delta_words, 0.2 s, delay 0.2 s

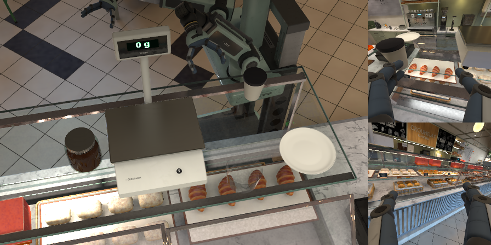R -414 1460 1710, -36 7 -93, -92 -21 34, 126, tips 0 -75 146, 12 74 147, -12 74 147. L 91 1284 1242, 38 37 -85, -92 9 -37, 104, tips 0 61 145, 12 -60 147, -12 -60 147. Camera 2711, 0 80 60, 100 0 0

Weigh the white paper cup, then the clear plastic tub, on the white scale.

R right 0 L right 83 up 23 near 18 tipnear 7 ccw 20 open 1t500500500i500500500m500500500
